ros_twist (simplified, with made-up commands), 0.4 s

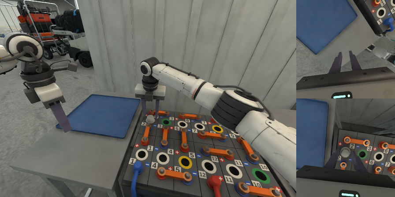R 627 -87 59, 10 -3 -99, -31 -95 0, 50. L 500 242 151, 0 0 -100, -77 -64 0, 30. Base. Camera 158 -12 462, 83 -11 -54, -13 -99 0

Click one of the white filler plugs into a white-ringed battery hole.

right_twist: {linear: {x: 0.006, y: -0.002, z: 0.001}, angular: {x: 0.00, y: 0.00, z: 0.00}}
right_gripper: {position: 0.014}
left_twist: {linear: {x: 0.000, y: 0.000, z: 0.000}, angular: {x: 0.00, y: 0.00, z: 0.00}}
left_gripper: {position: 0.030}
cmd_vel: {linear: {x: 0.000, y: 0.000}, angular: {z: 0.000}}
